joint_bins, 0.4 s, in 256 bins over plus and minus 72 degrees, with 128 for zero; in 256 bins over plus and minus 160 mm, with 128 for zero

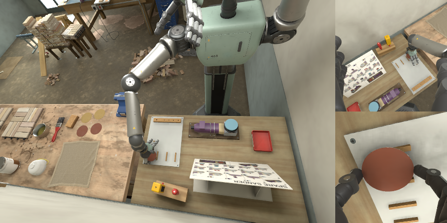R joints 86 46 -122 62 -58 13 -61, 580 -459 32, -1 0 -100, -99 13 1, 71, tips 0 -50 145, 23 98 133, 0 39 146, -23 100 132. L joints 163 -1 -81 80 -78 24 -120, 389 -188 774, 69 -38 -61, -58 -80 -15, 126, tips 0 76 145, 23 -74 147, 0 -74 147, -23 -74 147. Torso joints 859. Base. Camera 824 -91 1087, -46 -24 -85, -12 97 -21

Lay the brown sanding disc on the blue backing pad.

138 135 136 162 116 114 149 114 128 128 128 128 128 128 128 128 128 128 128 128 128 128 128 128 128 128 128 255 128 128 128 128 128 128 128 128 128 128 128 128 128 128 128 128
